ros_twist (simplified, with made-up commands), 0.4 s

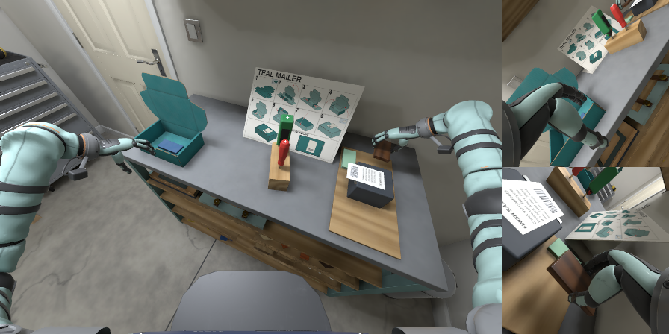R 569 -499 101, 15 -8 -99, 50 87 0, 43, tips 13 12 105, 18 68 105, 4 68 105. L 459 343 152, 14 -11 -98, -76 63 -17, 73, tips 13 3 104, 17 -81 105, 3 -82 105. Base. Head 0 46. Camera 117 0 545, 63 0 -78, 0 -100 0

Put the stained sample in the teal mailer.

right_twist: {linear: {x: -0.051, y: 0.122, z: 0.136}, angular: {x: 0.09, y: 0.01, z: -0.16}}
right_gripper: {position: 0.028}
right_thumb: {thumb_x: 0.000, thumb_y: 0.000, thumb_z: 0.000}
right_index: {index_x: 0.000, index_y: 0.000, index_z: 0.000}
right_middle: {middle_x: 0.000, middle_y: 0.000, middle_z: 0.000}
left_twist: {linear: {x: 0.000, y: 0.000, z: 0.000}, angular: {x: 0.00, y: 0.00, z: 0.00}}
left_gripper: {position: 0.073}
left_thumb: {thumb_x: 0.000, thumb_y: 0.000, thumb_z: 0.000}
left_index: {index_x: 0.000, index_y: 0.000, index_z: 0.000}
left_middle: {middle_x: 0.000, middle_y: 0.000, middle_z: 0.000}
cmd_vel: {linear: {x: 0.000, y: 0.000}, angular: {z: 0.000}}
head: {pan: 0.00, tilt: 0.00}
